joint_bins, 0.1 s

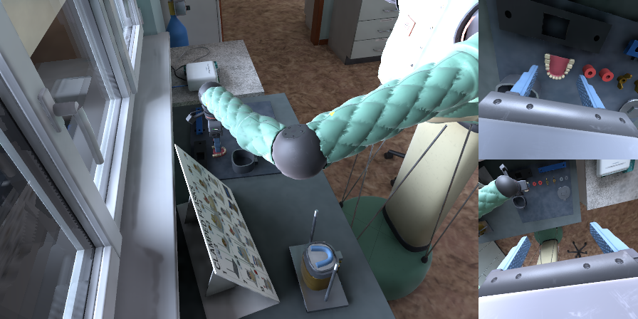R joints 100 60 -68 114 108 -115 59, 633 -335 609, 0 0 -100, 0 -100 0, 110. L joints 77 14 -100 88 77 -76 -107, 752 -122 67, 0 0 -100, -6 -100 0, 71. Torso joints 764. Camera 792 831 882, -9 -72 -69, -99 17 -4

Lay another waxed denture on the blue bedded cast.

128 128 128 128 128 128 128 255 127 128 127 127 127 129 128 166 128
